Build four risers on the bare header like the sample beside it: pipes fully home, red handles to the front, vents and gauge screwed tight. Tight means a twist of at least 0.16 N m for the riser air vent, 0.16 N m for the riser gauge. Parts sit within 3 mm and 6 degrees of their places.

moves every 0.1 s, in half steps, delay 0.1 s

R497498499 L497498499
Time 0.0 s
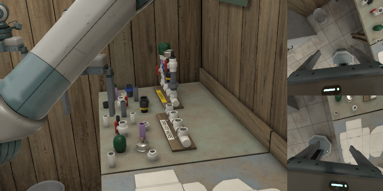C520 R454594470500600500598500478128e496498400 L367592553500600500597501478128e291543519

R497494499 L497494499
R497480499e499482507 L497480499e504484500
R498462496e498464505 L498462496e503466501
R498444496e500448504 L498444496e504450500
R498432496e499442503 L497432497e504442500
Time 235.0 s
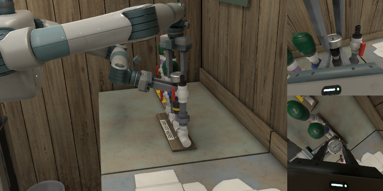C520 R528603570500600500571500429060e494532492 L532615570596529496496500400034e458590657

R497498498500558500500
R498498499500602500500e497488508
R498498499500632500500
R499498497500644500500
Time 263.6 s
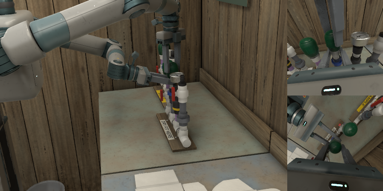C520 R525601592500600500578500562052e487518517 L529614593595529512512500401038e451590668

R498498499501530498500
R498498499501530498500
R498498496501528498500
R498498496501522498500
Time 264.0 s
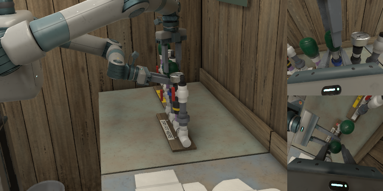C520 R525601592500600500588500548052e486517518 L529613593595529512512500401038e451590668

R499498497501516498500
R498498496500498500500 L498498499500500500500
hold
R497498498500494500500
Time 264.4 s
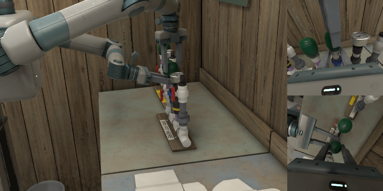C520 R525601592500600500592500540052e486516518 L529614593595529512512500401038e451589668

L498498496
hold
R498498496500498500513 L498498496500502500517
hold
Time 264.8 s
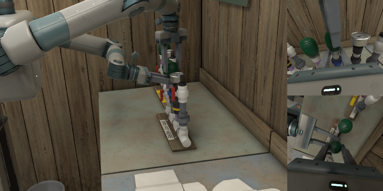C520 R525601592500600500591500542052e486516518 L529614593595529512513500401038e451590668

hold
hold
R497498498500498500500 L497496498
R497490498500474500500 L473490495
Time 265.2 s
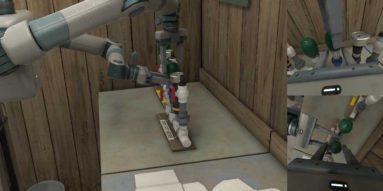C520 R525601592500600500591500542065e486516518 L529614593595529512512500401055e451589668

R497482498500442500500 L440482493
R498472496500406500500 L402480502e484512514
R498464496500380500500 L377484522e469514528
R497460498500364500500 L402496562500498500500e447498561
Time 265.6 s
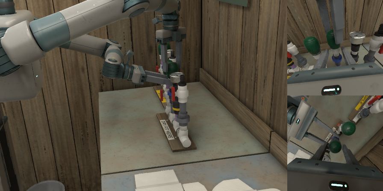C520 R525599592500600500576501565065e486517517 L521612592595529511512500401055e449591669

R498460499501356498500 L450510599e423480593
R496462502500354500500 L504518606e423470593
R498466503500354500500 L538522590500498500500e437470574
R497468505500352500500 L560522559e467476541
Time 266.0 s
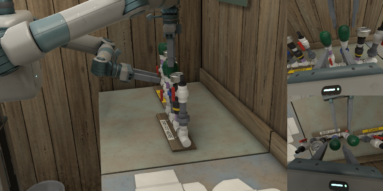C520 R525593592500600500508500600065e487518516 L511613605595529512512500401055e439589681

R499472506500352500500 L568520535e489482517
R496476510500352500500 L562518518e501492503
R494480513500354500500 L550512510e506494499
R494484517500354500500 L535508505e505498496
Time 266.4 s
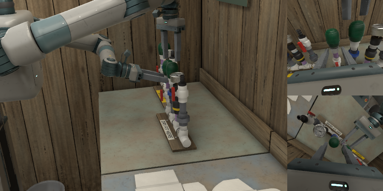C520 R525588594500600500431500572065e487519517 L521617613595529512513500401055e435586686

R493488519500352500500 L521504501e505498496
R493492522500352500500 Le504500498
R493496522500352500500
R494498525500354500500
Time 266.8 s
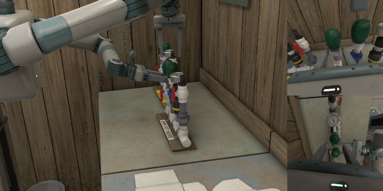C520 R524587597500600500400500497065e487522520 L526618614595529512513500401055e436586686

R493502526500352500500
R493506531500352500500
R493508533500352500500
R492508535500354500500
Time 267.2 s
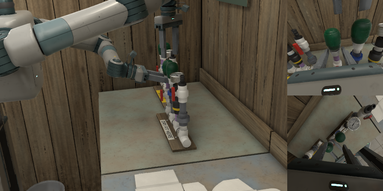C520 R524587602500600500436500423065e486525526 L526618614595529512513500401055e436586686

R493508533501354498500
R490510534501354498500
R492510532501356498500
R491510530500368500500
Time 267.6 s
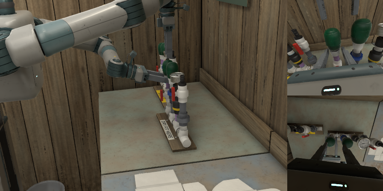C520 R523589608500600500514500401065e484529532 L526618614595530512513500401055e436586686

R493512526500386500500
R494512517498420499500
R496510507499454497500
hold
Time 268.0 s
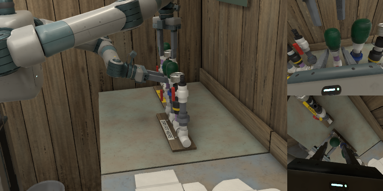C520 R522591613500600500573500431065e482531538 L526618614595529512513500401055e436586685

R498502496
hold
hold
hold
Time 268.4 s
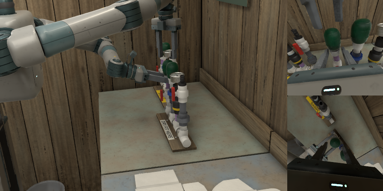C520 R522592614500600500578499438065e482532538 L526618614595529512513500401055e436586685

R497522498 L498498499500500500460
R498548496502502501500 L498498499500500500460
R498566496 L499498497500500500460
R499568497 L499498497500500500490
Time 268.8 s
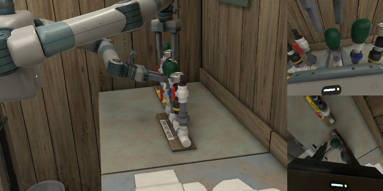C520 R522595614500600500578500438065e482533538 L526618614595530512513500401038e436586686

R497548498500500500500 L499498497500500500490
L497498498500500500490
hold
R498498496
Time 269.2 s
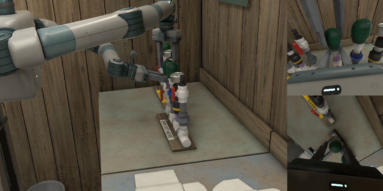C520 R522604614500600500578500437065e483539537 L526618614595530512513500401038e436586686

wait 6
R498498496
hold
hold
R498498496500500500460
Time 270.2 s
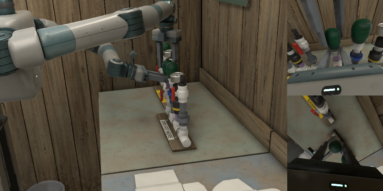C520 R522604614500600500578500437065e483539537 L526618614595530512513500401038e436586686

R498498496500500500460
R498498496500500500460
R498498496500500500490
R498498496500526500490
R498498496500570500490
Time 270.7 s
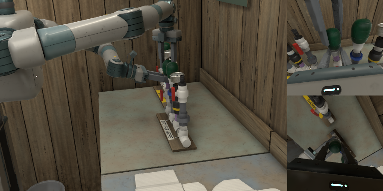C520 R522604614500600500578500437052e483539537 L526618614595530512513500401038e436586686

R498498496500612500500
R498498496500634500500
R498498496500644500500
R498498496500646500500
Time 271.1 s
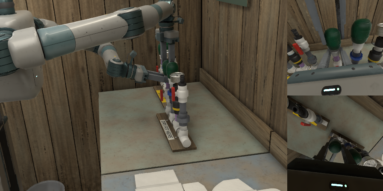C520 R522604614500600500538500407052e483539537 L526618614595530512513500401038e436586686

R498498496500648500500e494492506
R498498496500648500500
R498498496500648500500
R498498496500648500500
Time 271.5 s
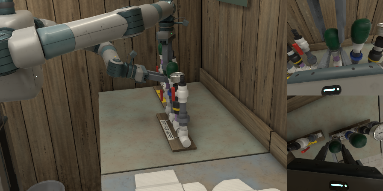C520 R522604614500600500457500410052e483537538 L526618614595530512513500401038e436585686

R498498496500646500500
R498498496500646500500
R496498495500648500500
R496498495500648500500
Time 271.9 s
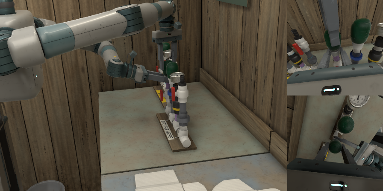C520 R522605614500600500404500472052e483536538 L526618614595530512513500401038e436586685

R496498495500648500500
R496498495500648500500
R496498495500648500500
R496498495500648500500
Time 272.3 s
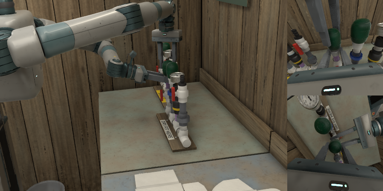C520 R522605614500600500415500553052e483535538 L526618614595529512513500401038e436586685

R496498495500646500500
R496498495500646500500
R496498495500646500500
R495498497500648500500
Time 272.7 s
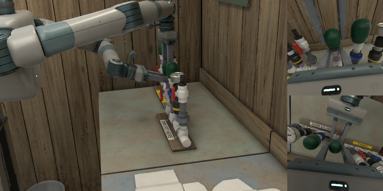C520 R522605614500600500483500598052e482534538 L526618614595529512513500401038e436586686

R495498497500648500500
R497498498500648500500
R497498498502648501500e493490512
R498498496502648501500
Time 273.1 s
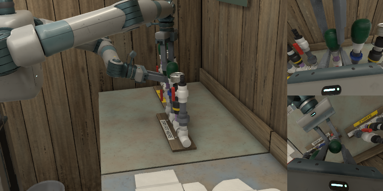C520 R522605614500600500562500579052e482532538 L526618614595529512513500401038e436586686

R496498495502648501500
R498498496500634500500
R497498498500592500500
R497498498
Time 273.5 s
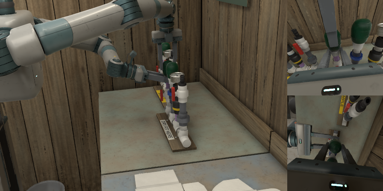C520 R522605614500600500600500508052e481529538 L526618614595530512513500401038e436586686

hold
L499498497501500498500
hold
hold
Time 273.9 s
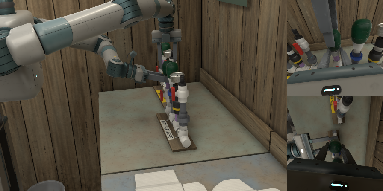C520 R522605614500600500599500487052e481529539 L526618614595530512513500401038e436586686

R498498496500500500510
hold
hold
hold
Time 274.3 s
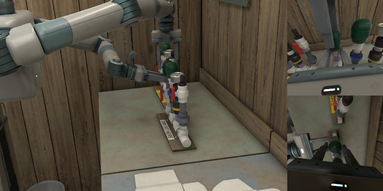C520 R522605614501600500599499487062e481529539 L526618614595529512513500401038e436586685

hold
R497498498500466500500
R497498498500422500500
R498498496500382500500
R498498496500362500500
